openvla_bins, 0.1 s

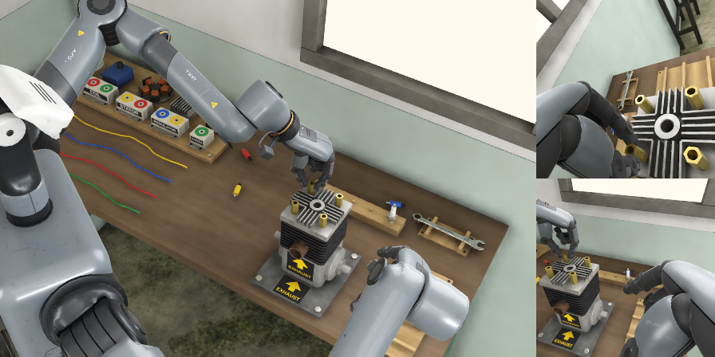R 175 169 1153, -49 35 79, 54 -60 60, 71, tips 16 -13 122, 29 105 124, 6 44 75, -13 40 66. L 88 5 1397, -2 69 72, -100 3 -6, 0, tips 16 -34 123, 24 -57 124, 6 -44 73, -13 -40 65. Base. Camera 1219, 2 -70 -72

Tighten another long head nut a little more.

128 128 128 128 128 128 188 128 128 128 128 128 128 128 128 128 128 128 128 128 128 128 128 128 128 0 129 127 127 128 129 127 128 128 127 128 128 127 128 128 128
